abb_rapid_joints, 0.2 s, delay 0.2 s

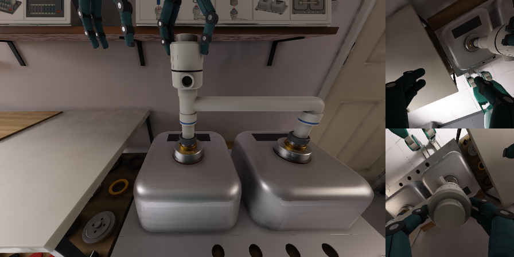R joints 128 22 -113 52 -44 81 164, 555 14 283, -1 0 -100, 50 87 0, 70, tips 0 -45 145, 12 43 146, -12 42 147. L joints 102 52 -66 74 -83 102 -73, 551 182 297, 0 0 -100, -49 -87 0, 93, tips 0 56 146, 12 -55 147, -12 -55 146. Torso joints 472. Base. Head 0 30. Camera 198 0 268, 87 0 -50, 0 -100 0
T_ROB_R: MoveAbsJ [128.1,22.4,-113.1,51.7,-43.9,80.8,163.7], vmax, fine, tool0;
T_ROB_R: g_MoveTo 70.4;
T_ROB_R: Set_thumb [0.0,-45.2,145.5];
T_ROB_R: Set_index [11.5,42.6,146.4];
T_ROB_R: Set_middle [-11.5,42.1,146.6];
T_ROB_L: MoveAbsJ [101.7,51.9,-66.2,74.5,-83.2,102.1,-73.3], vmax, fine, tool0;
T_ROB_L: g_MoveTo 93.2;
T_ROB_L: Set_thumb [0.0,55.7,145.6];
T_ROB_L: Set_index [11.5,-54.6,146.9];
T_ROB_L: Set_middle [-11.5,-54.5,146.5];
Set_torso [472.1];
Set_base [0.0,0.0,0.0];
Set_head [0.0,29.9];

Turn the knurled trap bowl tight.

T_ROB_R: MoveAbsJ [126.9,23.2,-109.9,52.1,-47.0,81.8,145.5], vmax, fine, tool0;
T_ROB_R: g_MoveTo 80.0;
T_ROB_R: Set_thumb [0.0,-50.8,145.5];
T_ROB_R: Set_index [11.5,48.2,146.5];
T_ROB_R: Set_middle [-11.5,47.4,146.6];
T_ROB_L: MoveAbsJ [101.7,51.8,-66.3,74.4,-83.2,102.1,-73.4], vmax, fine, tool0;
T_ROB_L: g_MoveTo 93.4;
T_ROB_L: Set_thumb [0.0,56.0,145.6];
T_ROB_L: Set_index [11.5,-54.2,146.8];
T_ROB_L: Set_middle [-11.5,-54.1,146.4];
Set_base [-0.1,0.0,0.0];
